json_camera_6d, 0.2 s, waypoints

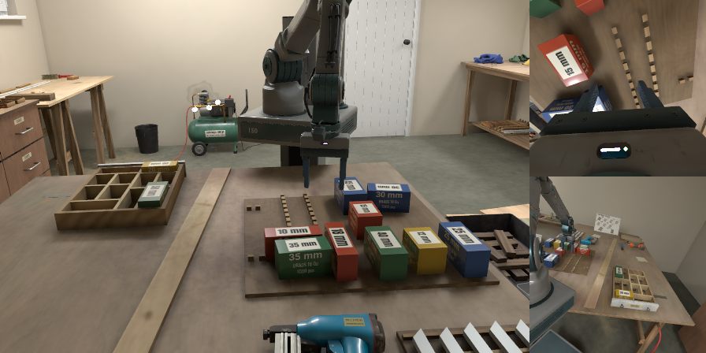R 143 16 1064, 2 94 34, -98 -5 20, 72. Base. Camera 485, -3 -94 -34
{"arm": {"position": [0.143, 0.016, 1.064], "rotation": [-0.201, 0.342, -0.918, -0.979, -0.047, 0.197], "gripper": 0.072}, "base": [0.000, 0.000, 0.000]}

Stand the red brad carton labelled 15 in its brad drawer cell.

{"arm": {"position": [0.189, 0.026, 1.032], "rotation": [-0.071, 0.337, -0.939, -0.997, 0.001, 0.076], "gripper": 0.072}, "base": [0.000, 0.000, 0.000]}
